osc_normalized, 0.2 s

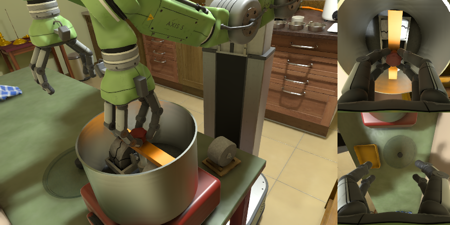R 547 -155 312, 0 0 -100, 99 -13 0, 94, tips 18 -55 146, 18 55 147, -18 55 147, -18 -54 146. L 565 93 250, 0 0 -100, -99 11 0, 13, tips 19 15 146, 18 -15 146, -18 -14 146, -18 13 146. Base. Camera 801 392 535, -63 -56 -54, -61 78 -10

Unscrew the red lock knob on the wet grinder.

[0.000, 0.000, 0.000, 0.000, 0.000, 0.000, -0.49, 0.000, 0.000, 0.000, 0.000, 0.000, 0.000, 0.000, 0.000, 0.000, 0.000, 0.000, 0.000, -0.002, 0.001, 0.002, 0.006, -0.010, 0.636, 1.00, 0.000, 0.000, 0.000, 0.000, 0.000, 0.000, 0.000, 0.000, 0.000, 0.000, 0.000, 0.000, 0.000, 0.000, 0.000]
